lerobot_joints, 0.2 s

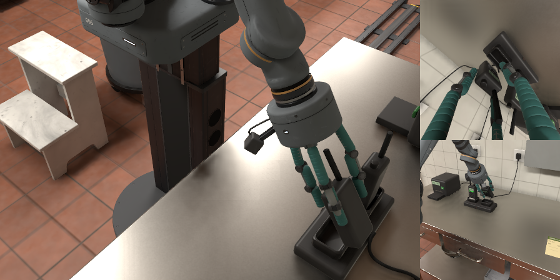R joints -42 -45 38 109 -86 -2 -5, 189 630 135, -1 55 -84, 1 -84 -55, 65. Torso joints 876. Base. Camera 666 749 721, -54 -45 -71, -64 77 0
{"j1.pos": -42.5, "j2.pos": -45.1, "j3.pos": 38.2, "j4.pos": 108.6, "j5.pos": -86.2, "j6.pos": -2.0, "j7.pos": -5.2, "grip.pos": 51, "t1.pos": 876.1, "forward.pos": 0.0, "left.pos": 0.0, "turn_left.pos": 0.0}

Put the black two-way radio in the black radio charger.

{"j1.pos": -58.0, "j2.pos": -24.0, "j3.pos": 35.3, "j4.pos": 113.0, "j5.pos": -92.3, "j6.pos": -5.4, "j7.pos": -2.2, "grip.pos": 48, "t1.pos": 876.2, "forward.pos": -0.1, "left.pos": -0.1, "turn_left.pos": 0.0}
